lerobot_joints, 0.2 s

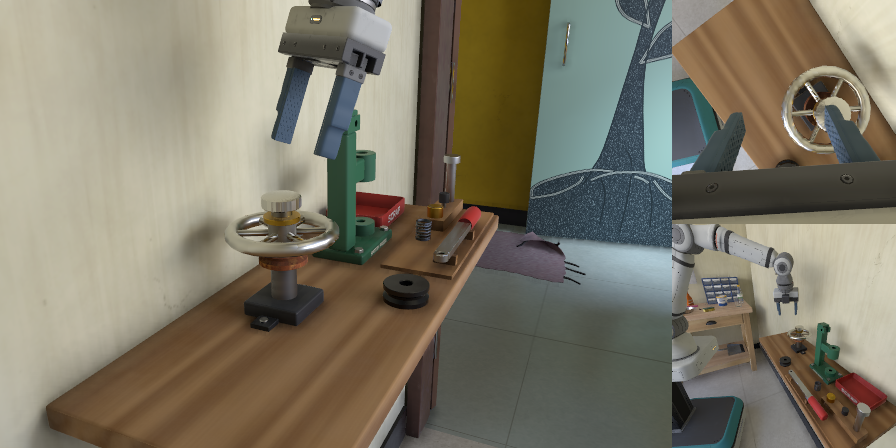R joints 6 26 85 21 68 85, 641 15 213, 8 33 -94, 99 -15 3, 70. Torso joints 426. Camera 214 382 314, 68 -66 -32, -69 -72 0
{"j1.pos": 5.8, "j2.pos": 25.6, "j3.pos": 85.3, "j4.pos": 21.0, "j5.pos": 67.7, "j6.pos": 84.8, "grip.pos": 64, "t1.pos": 425.7}

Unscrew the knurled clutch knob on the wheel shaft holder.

{"j1.pos": 2.4, "j2.pos": 31.0, "j3.pos": 78.1, "j4.pos": 10.9, "j5.pos": 69.1, "j6.pos": 90.7, "grip.pos": 64, "t1.pos": 425.7}
